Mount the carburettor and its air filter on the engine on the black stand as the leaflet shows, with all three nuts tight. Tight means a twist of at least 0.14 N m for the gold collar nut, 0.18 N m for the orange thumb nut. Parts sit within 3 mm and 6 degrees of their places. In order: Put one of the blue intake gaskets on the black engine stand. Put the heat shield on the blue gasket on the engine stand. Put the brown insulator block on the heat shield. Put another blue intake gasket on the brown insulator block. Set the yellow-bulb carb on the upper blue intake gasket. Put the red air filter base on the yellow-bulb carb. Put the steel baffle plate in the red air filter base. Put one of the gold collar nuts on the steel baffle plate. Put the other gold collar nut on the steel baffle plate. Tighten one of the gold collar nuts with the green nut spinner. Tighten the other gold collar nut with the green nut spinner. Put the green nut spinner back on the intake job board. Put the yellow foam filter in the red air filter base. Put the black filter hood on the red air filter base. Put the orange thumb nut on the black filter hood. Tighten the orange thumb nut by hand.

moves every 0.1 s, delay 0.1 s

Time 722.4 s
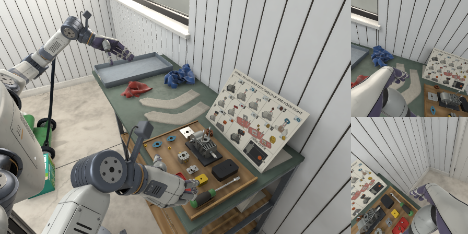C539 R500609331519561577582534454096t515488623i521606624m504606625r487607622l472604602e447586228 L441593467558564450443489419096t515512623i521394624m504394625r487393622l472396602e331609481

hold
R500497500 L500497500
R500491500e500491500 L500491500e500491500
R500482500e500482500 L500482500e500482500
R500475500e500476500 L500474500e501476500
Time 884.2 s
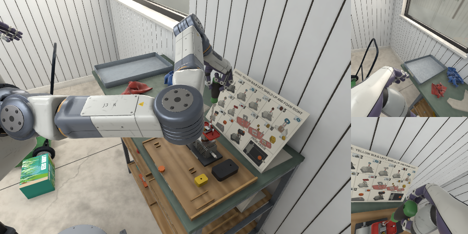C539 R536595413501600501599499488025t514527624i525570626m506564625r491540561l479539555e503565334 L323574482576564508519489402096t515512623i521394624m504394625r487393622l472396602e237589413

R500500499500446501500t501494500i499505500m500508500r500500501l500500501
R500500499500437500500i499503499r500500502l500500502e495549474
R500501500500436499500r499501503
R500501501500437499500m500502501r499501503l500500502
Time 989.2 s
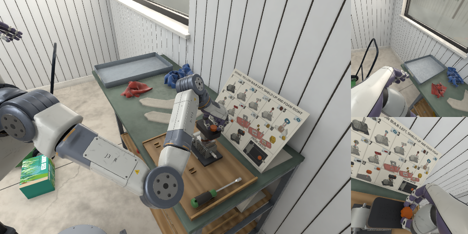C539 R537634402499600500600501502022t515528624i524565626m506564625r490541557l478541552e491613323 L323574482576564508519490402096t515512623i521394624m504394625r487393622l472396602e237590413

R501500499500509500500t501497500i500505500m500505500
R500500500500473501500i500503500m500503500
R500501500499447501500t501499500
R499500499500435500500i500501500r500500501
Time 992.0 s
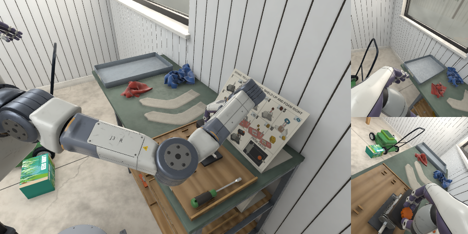C539 R536634402500600500441500581020t514528624i524563625m506564625r490540558l479540553e499596329 L323574482576564508519490402096t515512623i521394624m504394625r487393622l472396602e237590413

R500500501500555500500t504514496i499494498r500501499l500501499
R500500500500561500500t504516495i498493498m500495498r500502499l500501499
R500500500500562500500t503517495
R500500500501561499500i498492498e481529491
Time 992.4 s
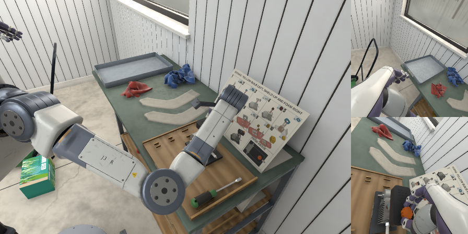C539 R537634402499600499509501600020t515529624i524564625m506564624r490542556l478541551e492608318 L323574482576564508519490402096t515512623i521394624m504394625r487393622l472396602e237590413

R500500500500560499500t503515496i499491497e485528504
R501500500500562500500
R501500500500564500500
R501500500500565499500t501508498i499495499m500497499
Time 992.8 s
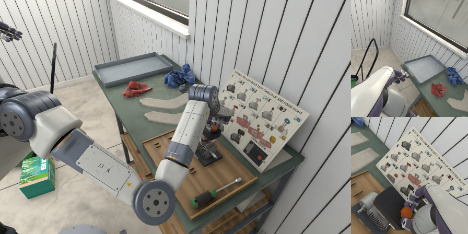C539 R537634402499600500572501569020t516529624i524564625m506564624r490542556l478542551e486617317 L323574482576564508519489402096t515512623i521394624m504394625r487393622l472396602e237589412

R501500500500566499500t499500500i499500500m500501500
R501499500500555500500t499498500i500502500m500503500
R501499499500537500500t500497500i500504500m500504500
R501500500499505500500i500504500
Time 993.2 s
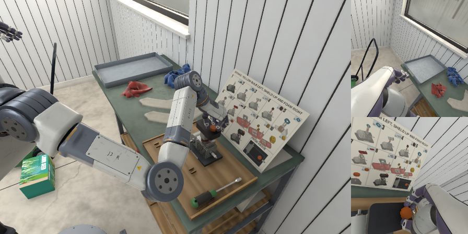C539 R537634402500600501600500492023t514527624i524565625m506565624r490542556l478542551e491616329 L323574482576564508519489402096t515512623i521394624m504394625r487393622l472396602e237589412

R500501500499470500500m500501500
R500500500499444501500
R499500499500435500500
R500499500501434500500t500499500m500501500r500498502l500499501
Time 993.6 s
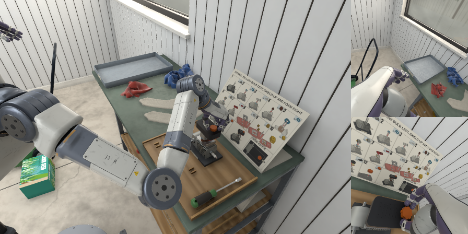C539 R537634402499600499599501516028t516525624i524569625m506568624r490542556l478542551e489616324 L323574482576564508519489402096t515512623i521394624m504394625r487393622l472396602e237589412

R500500501501436500500m500501501r500498506l500498505
R501499501501436500500l500499504
R500500501502436500500i500501500m500501500l500499503
R500499500502436500500m500501500r500500502l500500502
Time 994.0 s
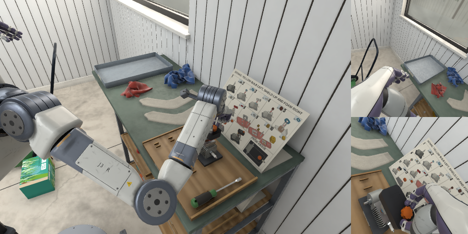C539 R537634402500600498552502586030t515524624i524569625m506569625r490540561l478540555e487615316 L323574482576564508519489402096t515512623i521394624m504394625r487393622l472396602e237589412

R500499501502435501500r500500502
R500499501501438501500t500504500i500495500m500496500r500500504l501499504
R500499501501450501500i500495500l501499503
R500499501501461500500t499504500i500495500m500495500
